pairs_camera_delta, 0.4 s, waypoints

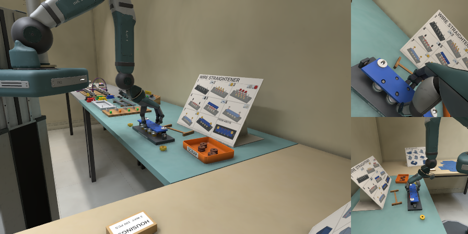R -110 31 1029, 4 97 25, 85 -16 50, 44, tips 15 16 124, 24 75 125, 6 75 125. Base. Camera 331, 0 -97 -24

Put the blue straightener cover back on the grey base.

position x=+0 y=+3 z=+0 rotation rx=+1.1 ry=+0.6 rz=-1.6 grip=-14 thumb thumb_x=+0 thumb_y=+8 thumb_z=-1 index index_x=+0 index_y=-4 index_z=+0 middle middle_x=+0 middle_y=-4 middle_z=-1 | base forward=+0 left=+0 turn_left=+0.0
